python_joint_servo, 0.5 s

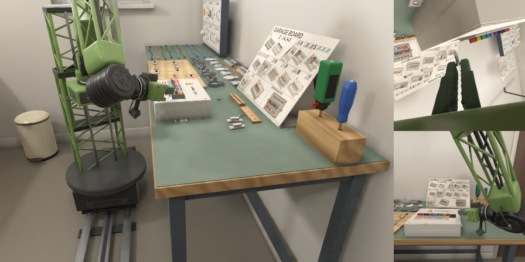R joints 13 46 99 55 93 -148, 794 36 107, -31 91 -29, -95 -31 4, 8. Torso joints 558. Base. Camera 1517 -392 377, -72 53 -45, 59 81 0
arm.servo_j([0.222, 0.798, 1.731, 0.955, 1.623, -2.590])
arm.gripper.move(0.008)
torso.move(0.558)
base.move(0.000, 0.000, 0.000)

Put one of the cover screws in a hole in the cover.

arm.servo_j([0.264, 0.813, 1.779, 0.941, 1.667, -2.695])
arm.gripper.move(0.000)
